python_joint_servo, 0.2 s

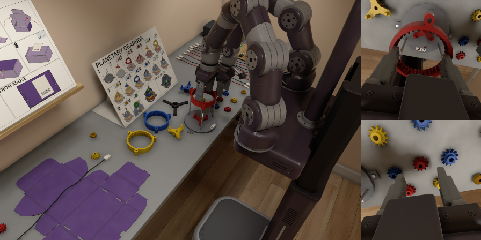R joints 5 30 31 113 0 7 -3, 356 -214 61, -1 0 -100, -3 -100 0, 56. L joints -35 19 24 107 -1 31 37, 354 -10 168, 0 1 -100, 2 -100 -1, 74. Torso joints 792. Base. Camera -90 928 948, 37 -64 -67, -83 -56 7
right.servo_j([0.083, 0.519, 0.542, 1.972, -0.004, 0.118, -0.046])
right.gripper.move(0.056)
left.servo_j([-0.602, 0.335, 0.412, 1.861, -0.020, 0.534, 0.643])
left.gripper.move(0.074)
torso.move(0.792)
base.move(0.000, 0.000, 0.000)

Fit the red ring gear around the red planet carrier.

right.servo_j([0.083, 0.519, 0.542, 1.973, 0.000, 0.117, -0.050])
left.servo_j([-0.614, 0.380, 0.427, 1.834, 0.012, 0.498, 0.622])
left.gripper.move(0.077)
